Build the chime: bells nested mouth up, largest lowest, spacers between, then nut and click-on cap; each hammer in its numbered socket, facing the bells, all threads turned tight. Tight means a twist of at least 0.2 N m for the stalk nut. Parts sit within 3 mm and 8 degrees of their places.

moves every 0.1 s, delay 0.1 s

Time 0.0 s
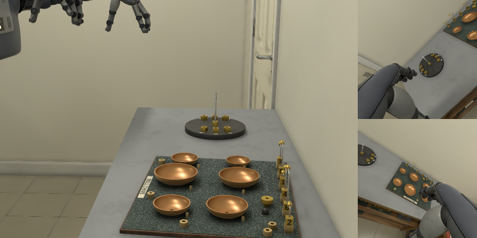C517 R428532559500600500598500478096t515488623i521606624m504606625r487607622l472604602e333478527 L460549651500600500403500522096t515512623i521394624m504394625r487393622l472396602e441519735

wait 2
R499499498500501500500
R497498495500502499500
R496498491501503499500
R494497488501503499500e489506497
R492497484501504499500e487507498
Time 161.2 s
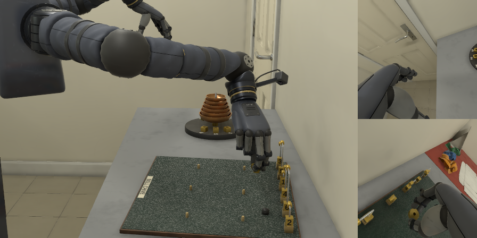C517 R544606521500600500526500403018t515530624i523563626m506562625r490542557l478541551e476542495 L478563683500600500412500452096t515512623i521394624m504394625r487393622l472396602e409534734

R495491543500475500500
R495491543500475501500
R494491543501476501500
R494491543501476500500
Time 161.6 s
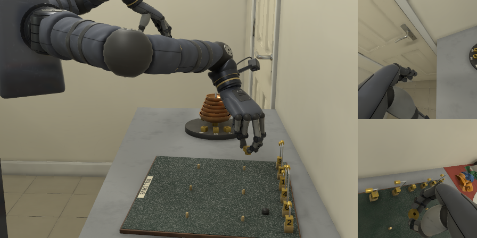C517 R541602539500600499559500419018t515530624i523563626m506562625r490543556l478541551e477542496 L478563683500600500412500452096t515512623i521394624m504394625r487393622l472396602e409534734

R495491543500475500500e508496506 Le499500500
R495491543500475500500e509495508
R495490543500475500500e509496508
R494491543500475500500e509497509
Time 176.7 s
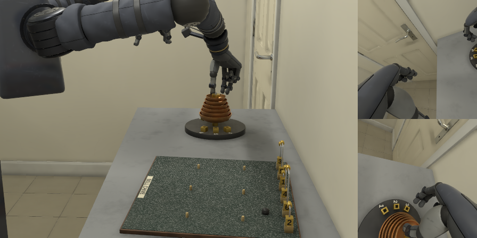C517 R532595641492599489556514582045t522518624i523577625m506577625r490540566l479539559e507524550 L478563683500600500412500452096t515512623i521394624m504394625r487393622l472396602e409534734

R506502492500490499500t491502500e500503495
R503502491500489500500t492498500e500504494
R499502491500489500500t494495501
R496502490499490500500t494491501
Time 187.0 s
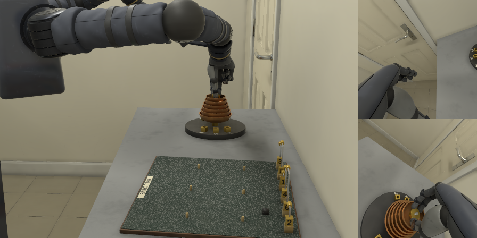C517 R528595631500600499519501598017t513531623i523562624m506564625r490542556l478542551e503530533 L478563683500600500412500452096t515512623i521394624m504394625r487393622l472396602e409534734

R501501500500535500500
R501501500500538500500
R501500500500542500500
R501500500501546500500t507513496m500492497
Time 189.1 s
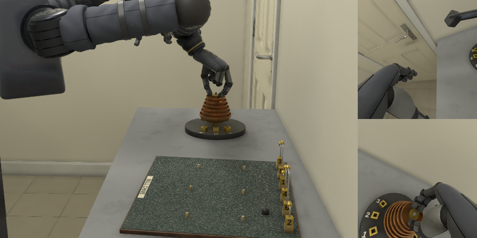C517 R528594631500600500597500475020t516529624i523564625m506563624r490543556l478542551e508527560 L478563683500600500412500452096t515512623i521394624m504394625r487393622l472396602e409535734

R500498499500449501500i500499500
R499499499500445500500t500499500i499500500m500501500r500498502l500499502e491501451
R499501500500448500500i500501500m500502500r500499504l500499503
R499501501501458500500t499498500m500502501r500497504l501498506
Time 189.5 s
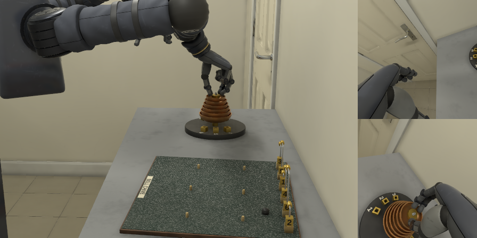C517 R528594631500600499589500545020t516529624i523564625m506564624r490542557l478541552e506527543 L478563683500600500412500453096t515512623i521394624m504394625r487393622l472396602e409534734

R500502500501471500500i501502500r500499505
R500503500501485500500m500501501r500500504l500500503
R500503500t500500501r500500504l500500502
R500502500r500500502l500500502
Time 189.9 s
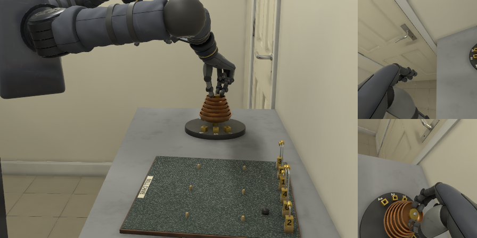C517 R528594631500600500567500574024t515527624i524566625m506566625r490541563l478540557e504529534 L478563683500600500412500452096t515512623i521394624m504394625r487393622l472396602e409534734

Rm501501500r500500502
Rl500499501
Rt500499500m501502501
Rm500502501
Rt500502500i500500501m500500501
Rt500505500i500497501m500496501
R500501500i500496500
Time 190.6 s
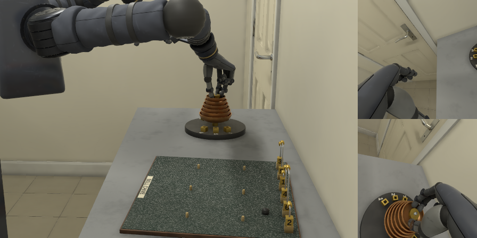C517 R528595631500600500568500574022t515529625i524566625m507565625r490541565l478539559e504529534 L478563683500600500412500452096t515512623i521394624m504394625r487393622l472396602e409534734

Rt500501500i500494500m500499500
R500501500t500503499i500498500m500497499
Rt501514496i499494498m499492497r500500499l501500499
Rt502525491i498490496m499487495r500500497l501501497
Rt503530488i498487495m499486493
Rt502521493i498491497m500490496r500500497l501500497
Rr500500497l500500498
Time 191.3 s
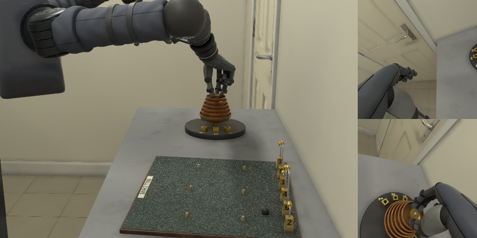C517 R528595631500600500568500574016t515531624i524562625m506562625r490541563l479540557e504529534 L478563683500600500412500452096t515512623i521394624m504394625r487393622l472396602e409534734

Rl500500498
R500500500500502500500m499490496r500500497l500501498
R500500500500506500500
R500500500500512500500r500501497l500501498e502496508
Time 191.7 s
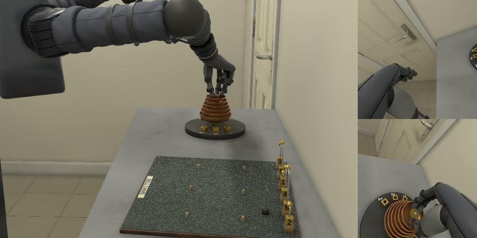C517 R528595631500600500569500572016t515531624i524562625m506563626r490541559l479540554e504529534 L478563683500600500412500452096t515512623i521394624m504394625r487393622l472396602e409534734

R500500500500517500500
R501500500500519500500t503523492i498490497m500488495l500501498
R501501500500519500500t505526490i498489496m500487494r499501499
R501500499500519500500t507528489i498488496m499485493
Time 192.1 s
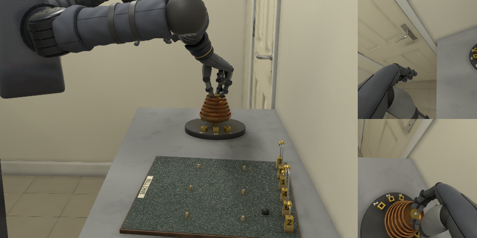C517 R528595631500600500584500554016t512531624i524562625m507563626r490541557l478541552e505528538 L478563683500600500412500452096t515512623i521394624m504394625r487393622l472396602e409534734

R501500499499520500500t508529489r499501499
R501500499499520500500t510528489m499484493r500501499e504497518
R501500499500520500500t511529489
R501500499500520500500
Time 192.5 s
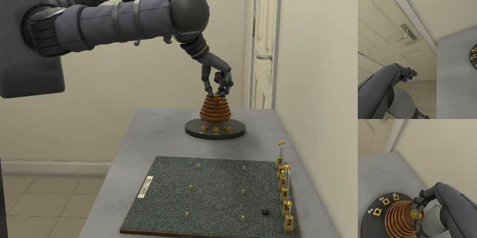C517 R528595632500600500596500528015t509532624i524560625m507564626r490543556l478542551e506528544 L478563683500600500412500452096t515512623i521394624m504394625r487393622l472396602e409534734

R501500499500520500500t514529489
R500500500500519500500t514529488i497487495e502497519
R500500501500519500500
R500500501500519500500
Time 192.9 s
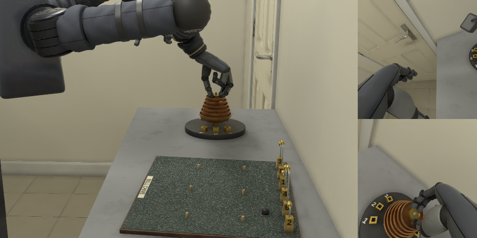C517 R528595631500600500600500500014t509532624i525562625m507561625r490543556l478542551e507527551 L478563683500600500412500453096t515512623i521394624m504394625r487393622l472396602e409534734

R500500501500520500500t516529488
R500500501500517501500
R500500501500513501500t518529488i497486495
R500500501500508500500
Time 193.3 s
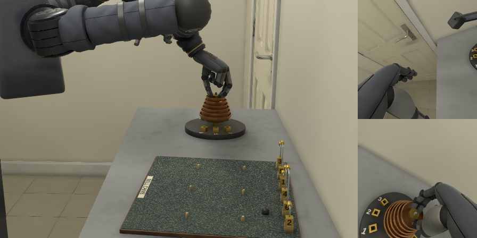C517 R528595631500600500597500475014t508532624i525562625m507562625r490543556l478542551e508528558 L478563683500600500412500452096t515512623i521394624m504394625r487393622l472396602e409534734

hold
hold
R501497501t513527489i497487495m498487494
R501494501t507513497i498494498m499494498e499493501
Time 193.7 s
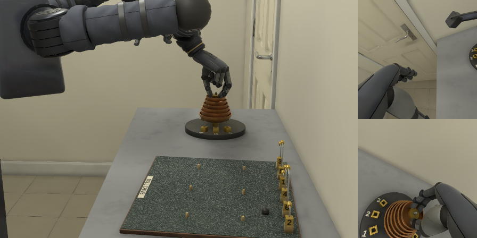C517 R528595631500600500596500471015t512532624i525561625m507562625r490543556l478542551e508528560 L478563683500600500412500453096t515512623i521394624m504394625r487393622l472396602e409534734

R501489501t500499500i500501500m501500500
R501485500t499498500i500502500m501502500
R499490500t497492501i501506501m501505501r500500501
R499496500500499500500t500493500i499505500m500505500r500499502l501498503
